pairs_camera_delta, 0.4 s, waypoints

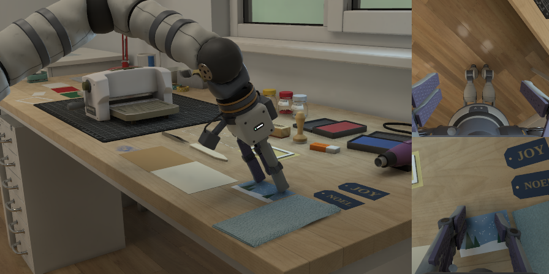R 113 65 888, 40 79 47, 39 32 -86, 48. L -541 -220 1065, 4 96 26, 98 2 -20, 120. Camera 324, -4 -96 -26

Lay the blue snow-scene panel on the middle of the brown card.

R: position x=-34 y=+10 z=-23 rotation rx=+0.0 ry=-0.7 rz=+0.5 grip=-1 | L: position x=+0 y=+0 z=+0
